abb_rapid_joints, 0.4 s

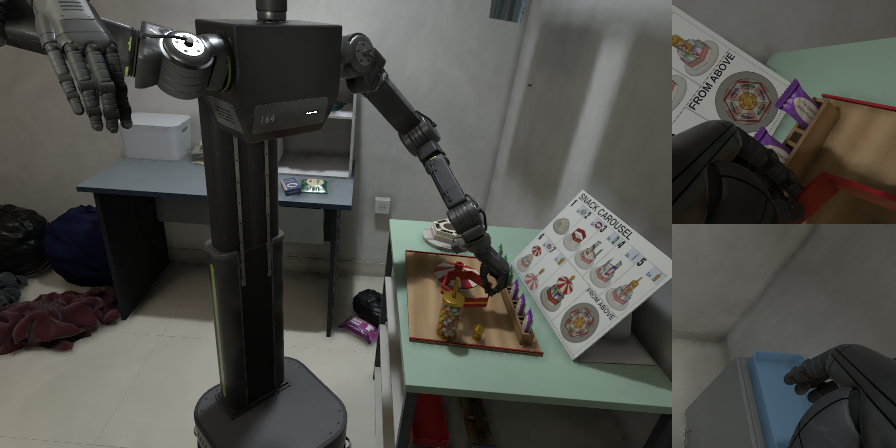R joints 52 114 -28 119 -74 70 -163, 370 -432 600, 0 0 -100, 100 0 0, 81, tips 13 -10 103, 18 89 104, 3 90 105, -11 90 102, -24 88 86. L joints 15 48 -46 84 10 -46 69, 489 352 82, 1 1 -100, -93 -35 -1, 0, tips 13 -36 104, 19 -45 105, 4 -45 104, -8 -36 47, -18 -35 42. Torso joints 940. Base. Camera 905 -565 720, -66 60 -45, 65 75 5
T_ROB_R: MoveAbsJ [52.3,113.9,-28.1,118.5,-74.1,69.8,-163.3], vmax, fine, tool0;
T_ROB_R: g_MoveTo 80.6;
T_ROB_R: Set_thumb [12.5,-10.4,103.3];
T_ROB_R: Set_index [17.8,89.0,104.3];
T_ROB_R: Set_middle [3.3,89.6,105.3];
T_ROB_R: Set_ring [-10.6,89.9,102.2];
T_ROB_R: Set_little [-23.7,87.8,85.8];
T_ROB_L: MoveAbsJ [15.2,47.8,-45.8,83.9,10.0,-45.7,68.9], vmax, fine, tool0;
T_ROB_L: g_MoveTo 0.0;
T_ROB_L: Set_thumb [12.8,-35.7,103.8];
T_ROB_L: Set_index [19.1,-45.3,105.2];
T_ROB_L: Set_middle [4.2,-44.7,104.4];
T_ROB_L: Set_ring [-8.3,-35.5,46.8];
T_ROB_L: Set_little [-18.4,-35.3,42.4];
Set_torso [939.8];
Set_base [0.0,0.0,0.0];

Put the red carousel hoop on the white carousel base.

T_ROB_R: MoveAbsJ [52.2,113.8,-28.0,118.5,-74.1,69.8,-163.3], vmax, fine, tool0;
T_ROB_L: MoveAbsJ [1.1,68.1,-42.3,95.2,12.4,-29.7,70.9], vmax, fine, tool0;
T_ROB_L: Set_thumb [17.7,-67.6,83.8];
T_ROB_L: Set_index [16.0,-28.1,96.9];
T_ROB_L: Set_middle [4.2,-29.2,94.9];
T_ROB_L: Set_ring [-8.4,-35.3,47.0];
T_ROB_L: Set_little [-18.2,-35.3,42.4];
Set_base [0.1,-0.2,0.0];
